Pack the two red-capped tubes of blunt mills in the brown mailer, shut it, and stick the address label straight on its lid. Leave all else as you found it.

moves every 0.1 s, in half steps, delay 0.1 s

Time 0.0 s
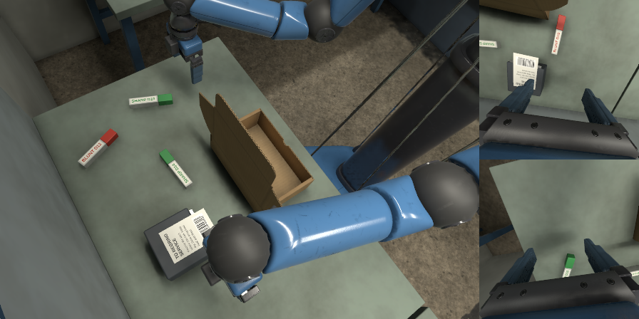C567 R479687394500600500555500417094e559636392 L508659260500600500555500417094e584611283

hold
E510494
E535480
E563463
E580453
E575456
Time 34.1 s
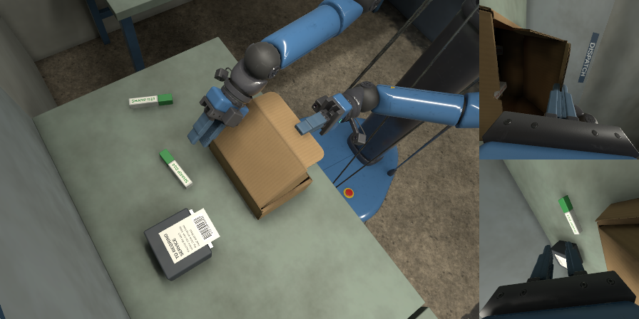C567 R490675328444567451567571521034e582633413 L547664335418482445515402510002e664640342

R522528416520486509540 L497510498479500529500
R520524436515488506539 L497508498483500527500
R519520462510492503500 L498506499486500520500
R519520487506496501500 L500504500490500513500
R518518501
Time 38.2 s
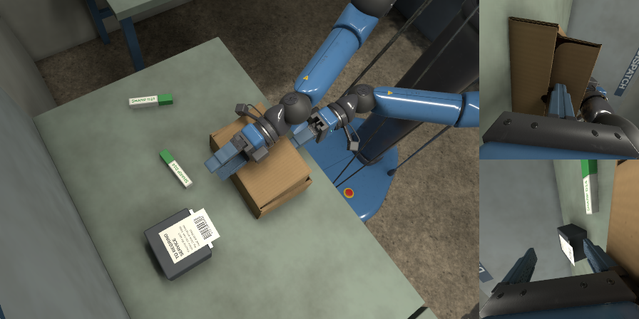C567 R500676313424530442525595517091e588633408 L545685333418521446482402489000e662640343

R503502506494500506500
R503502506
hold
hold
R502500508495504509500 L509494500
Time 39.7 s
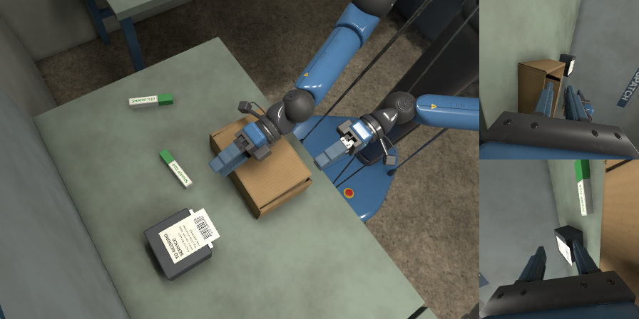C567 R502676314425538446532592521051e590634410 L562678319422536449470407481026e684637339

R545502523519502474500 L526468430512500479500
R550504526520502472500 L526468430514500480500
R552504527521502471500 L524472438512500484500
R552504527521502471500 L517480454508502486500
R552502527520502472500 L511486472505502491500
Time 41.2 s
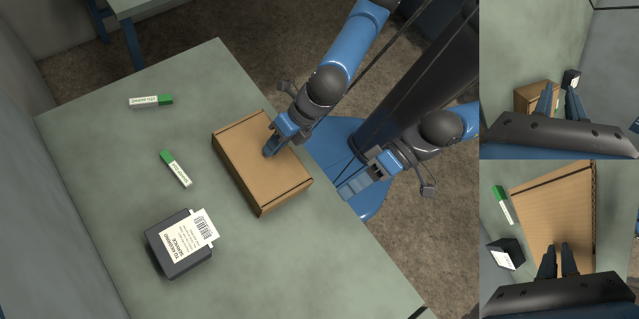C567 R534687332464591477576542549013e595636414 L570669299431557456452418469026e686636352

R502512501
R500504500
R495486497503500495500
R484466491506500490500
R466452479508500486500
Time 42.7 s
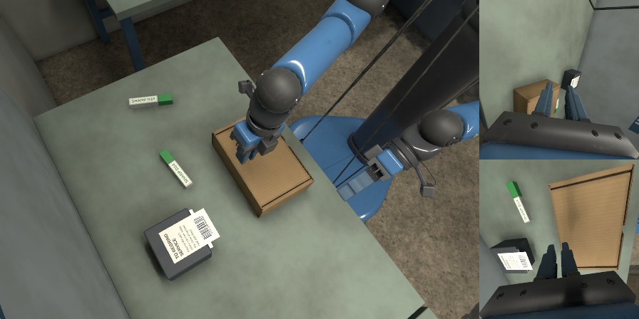C567 R517672321485598490583518553014e574619391 L570669299431557456452418469026e686636352

hold
R501500498 L500502500
R501500498 L500502500
hold
R500500500
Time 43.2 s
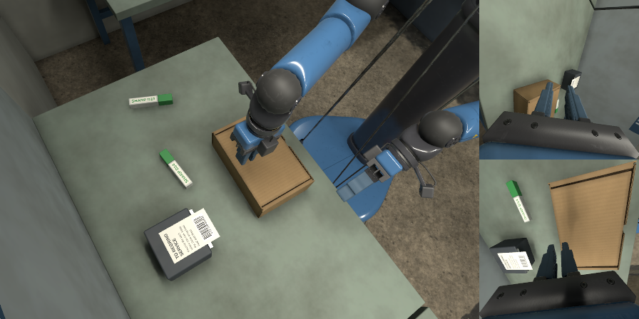C567 R517672321485598490583518553014e574619390 L570669299431557456452418469026e686636352

hold
L500500500500500500520
R492500514 L485502498
R482500536 L462504495499500502500
R472500558500502500500 L435508493
R464500572 L413510492498500503500
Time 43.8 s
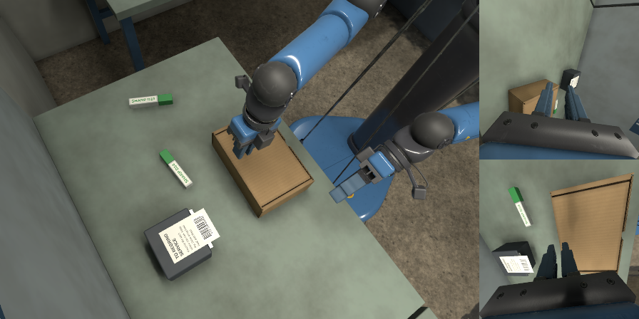C567 R514672326485598490583518553014e573620393 L564670298430556456453417470028e682637350

R465500565500502500500 L403510489496500503500
R475500548 L401510488496500503500
R488500525 L401512488
R496500507 L403512489501502503500
R500498500 L403510489500502504500
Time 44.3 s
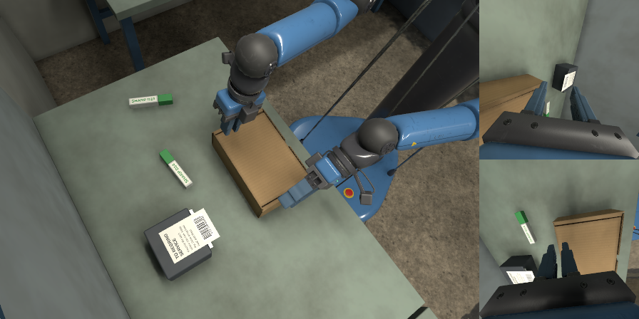C567 R508672339485598490584518552014e573625401 L537674295429554454455416472046e659640342

L403512489498500503500
R500500500 L405510490498500503500
L409510490498502503500
L426508493
L448506494499500502500
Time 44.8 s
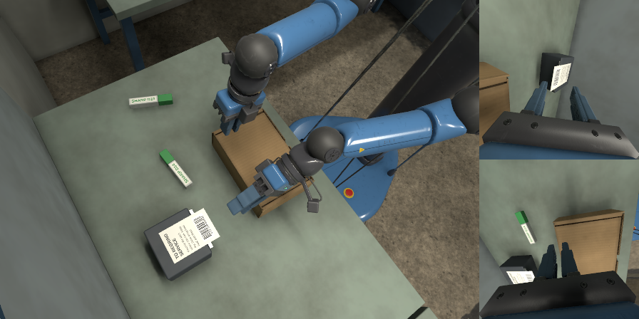C567 R508672339485598490584518552014e573624401 L510677291427550454457414474046e633635336

L472504496
hold
hold
L502498501
hold
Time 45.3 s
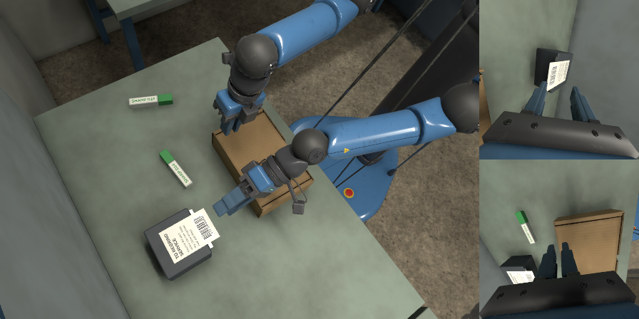C567 R508672339485598490584518552014e573624401 L505677291426550454458413474046e625632335

hold
hold
R499498502
R501498503
hold
hold
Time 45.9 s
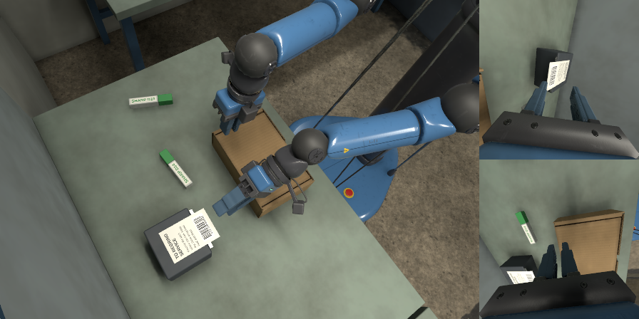C567 R508672339485598490584518552014e573624401 L505677291426550454458413474046e625632335

hold
L496520495500500500497
L489540491
L484538488
L480528486500500500496
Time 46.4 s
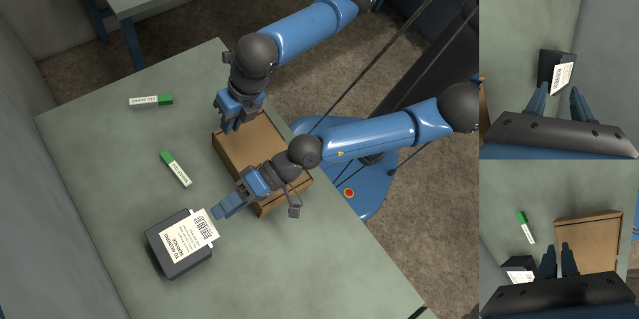C567 R508672339485598490584518552014e573625401 L503683290426550454458413474043e622630334

L478516485
L476508486
L476502486
L480500486
L488500493
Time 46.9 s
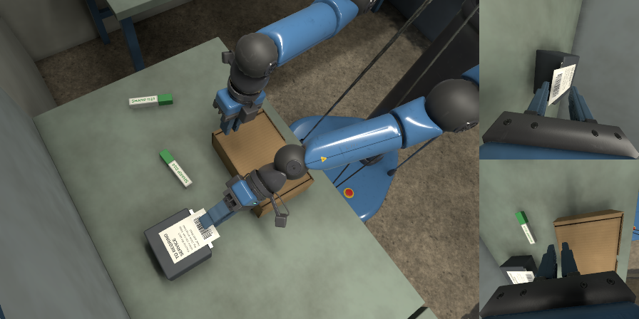C567 R508672339485598490584518552014e573625401 L497686285426549454458413474040e611624330

hold
hold
L502500501500500500460
hold
hold
hold
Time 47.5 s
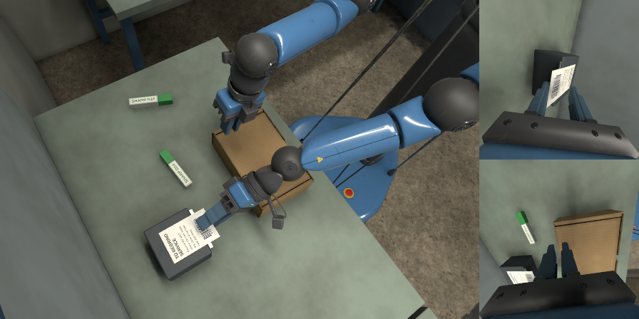C567 R508672339485598490584518552014e573625401 L496686285426549454458413474033e608622329

hold
hold
hold
hold
hold
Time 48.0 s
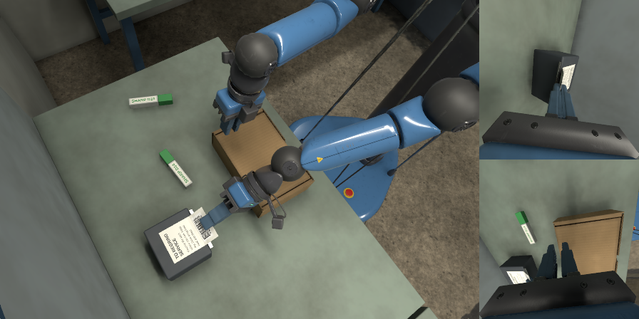C567 R508672339485598490584518552014e573625401 L496686285426549454458413474000e608621329

hold
L503500502
hold
hold
hold
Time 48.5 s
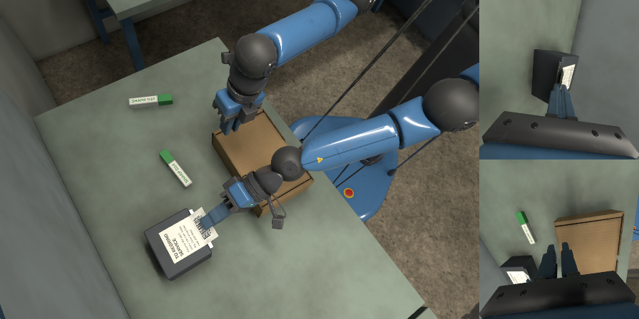C567 R507672339485598490584518552014e573625401 L496686285426549454458413474000e609622330

L503476502
L505452503
L507440504
L506434506
L513442517498500503500
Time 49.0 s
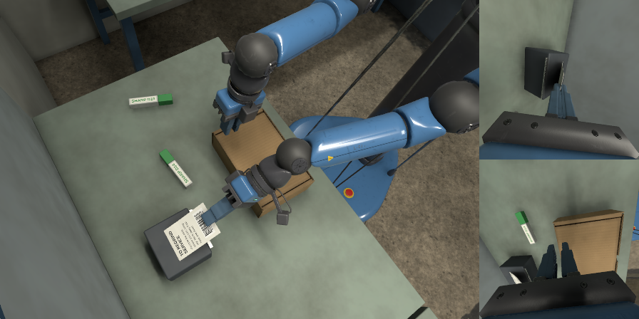C567 R508672339485598490584518552014e573625401 L497676285426550454458413474000e614626331

L526454531496500507500
L544472552491500511500
L559486570488500516500
L566498579488500521500
L568504579488500521500
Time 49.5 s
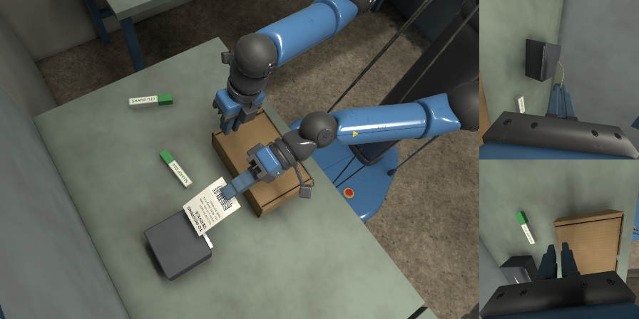C567 R508672339485598490584518552014e573625401 L508667299422539451467408480000e630634338

L568510579489500519500
R502500497 L564516578489500519500
R511500481 L562522577487500518500
R523500460 L563526575488502516500
R536498444 L563530572491502516500
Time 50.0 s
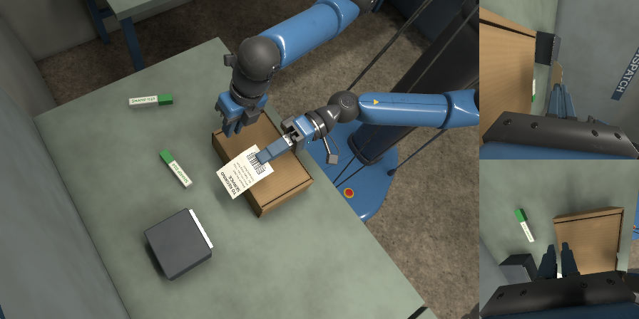C567 R509672336485598490584518552014e573624400 L527671321417519448483402490000e651639344

R543498437 L557530566491500516500
R536498444 L544524552493500512500
R524500461 L529516535496500507500
R511500481 L513510517498500503500
R503500495
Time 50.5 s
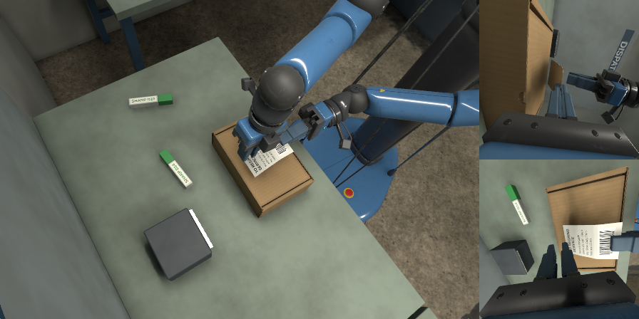C567 R518672322485598491584518552014e575621392 L539678335415507448494400496000e658640344

hold
L500500500
R502502501 L500502500
R502516501 L498512499502500497500
R503532502 L497522496504500493500
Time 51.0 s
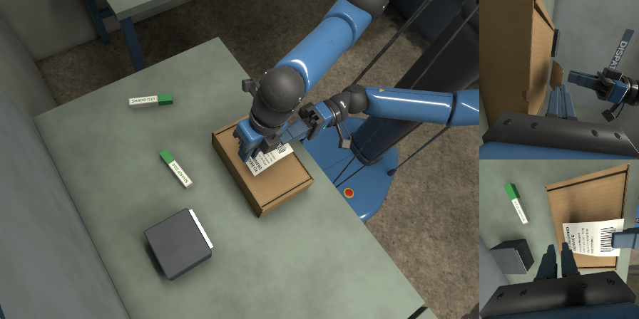C567 R518673322485598490584518552014e575621392 L539679335415507448494400496000e658640344

R505540503500502500500 L497526496505500491500
R505542503 L497524498504500493500
R503538502 L498514499
R502532501 L500504500501500498500
R502526501
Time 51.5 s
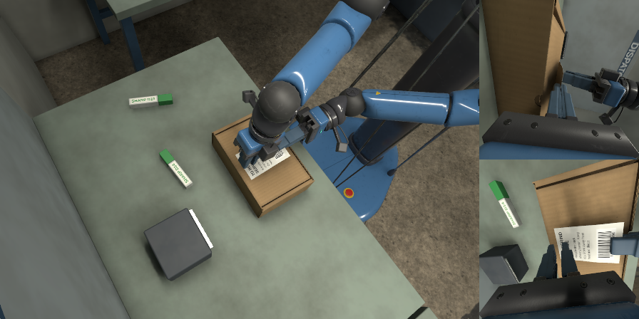C567 R519684323485598491584518551014e576621393 L538684334416513448489401493000e656640345

R502520501
R500516500
R500512500
R500508500
hold
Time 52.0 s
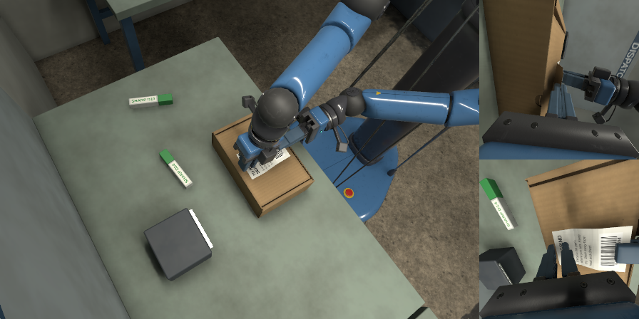C567 R520688323485598491584518551014e576621392 L538684334416514448488401493000e656640345

hold
L500498500500500500513
hold
hold
hold
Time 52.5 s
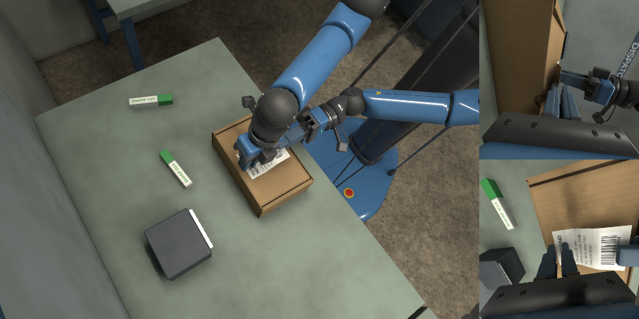C567 R520688323485598491584518551014e576621392 L538684335416514448488401493013e656640345

L509498505
L523494515
L540488515
L552482502
R506500506 L551474478
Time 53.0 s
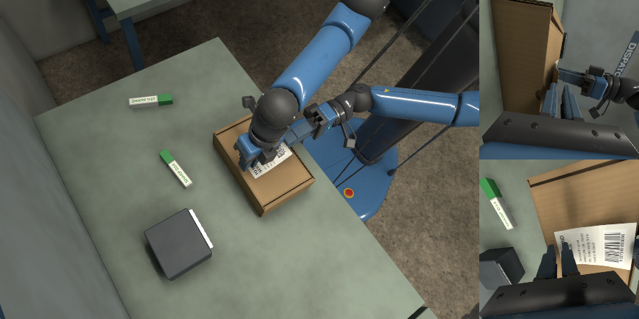C567 R520688323485598491584517551014e576621392 L545682337416514448488401493013e661640343

R520490514 L544468451
R529486518 L540468433500500500527
R534496521 L540470429
R530506517 L540474429
R517514510 L538478429
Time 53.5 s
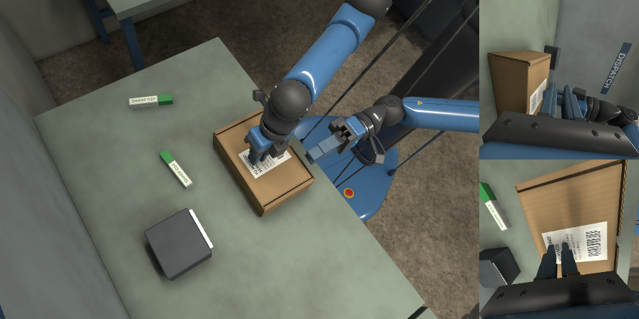C567 R526687327485598491584518551014e581626398 L557674321416514448488401493023e679638340

R504514505 L530482439
R500508500 L521488454
R507500504 L513494473
R520490514 L504496489
R530488519
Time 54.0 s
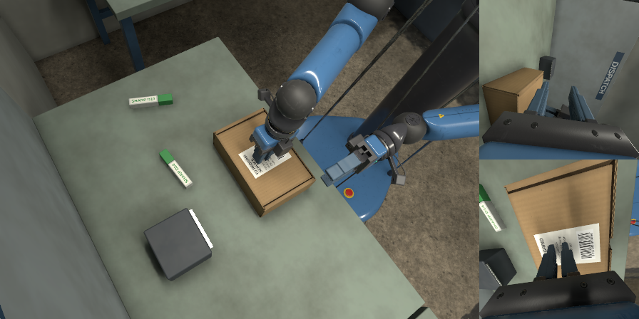C567 R529688329485598491584518551014e583628400 L563670309416514448488401493040e688636345

R536496522
R529506518
R514514508
R503514502
hold
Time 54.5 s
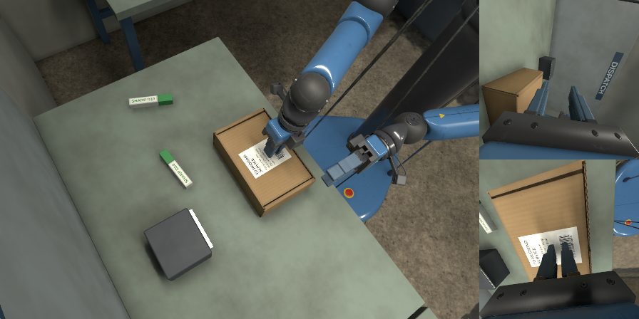C567 R536689333485598490584518551014e588632405 L563670309416514448488401493040e688636345

R500506500
hold
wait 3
L497500498
hold
hold
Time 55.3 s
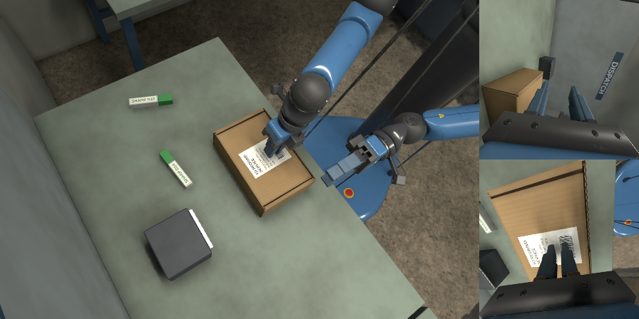C567 R536689333485598490584518551014e588632405 L563670309416514448488401493040e688636345

hold
R498480503
R497456510500500500536
R488440534 L500500500
R480436564
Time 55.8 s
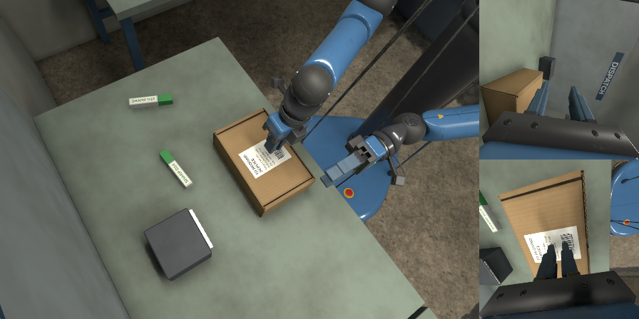C567 R535682335485598490584518551014e588632406 L563670308416514448488401493040e688636345

R475438578
R475446578
R479460562
R485474540
R492486518
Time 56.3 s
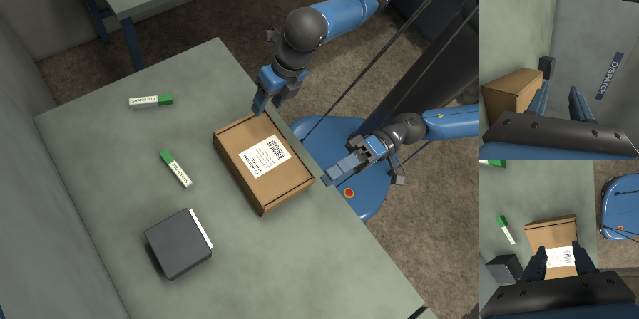C567 R529668353485598490584518551050e589635415 L563670309416514448488401493040e688636345

hold
hold
hold
hold
R499500502
hold
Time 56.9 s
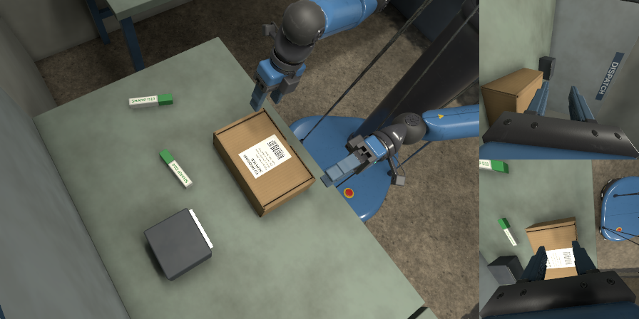C567 R528667355485598490584518551050e589635416 L563670308416514448488401493040e688636345

hold
hold
hold
hold
hold
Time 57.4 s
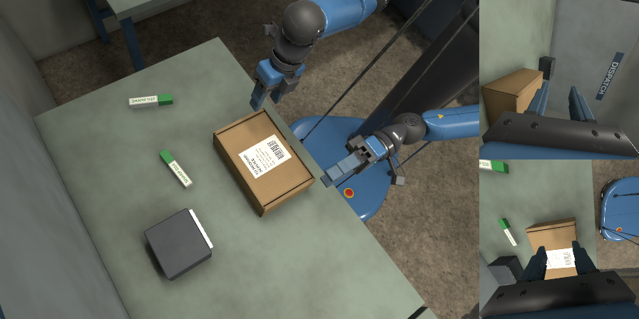C567 R528667355485598491584518551050e589635416 L563670308416514448488401493040e688636345

hold
hold
hold
hold
hold
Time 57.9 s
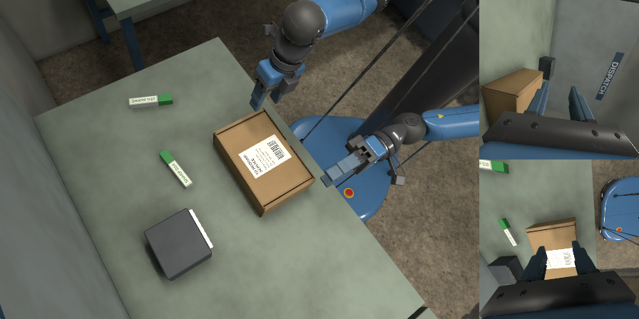C567 R528667355485598490584518551050e589635416 L563670308416514448488401493040e688636345

done
